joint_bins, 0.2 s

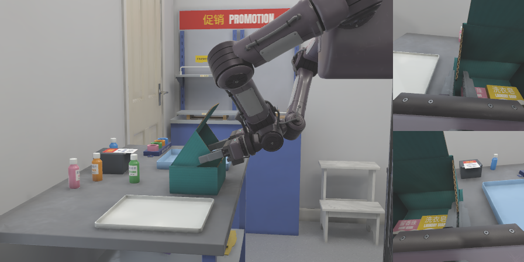R joints 39 59 -112 106 63 -29 55, 477 -233 110, 94 9 -32, 10 -100 1, 2. L joints 63 1 -121 89 -39 -98 162, 461 -39 109, 94 8 -32, 9 -100 0, 15. Torso joints 850. Base. Camera 142 1303 388, 24 -96 -14, -97 -25 -1

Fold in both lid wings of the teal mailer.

128 128 128 128 128 128 128 0 122 132 133 139 128 116 123 35 128 128 128 128
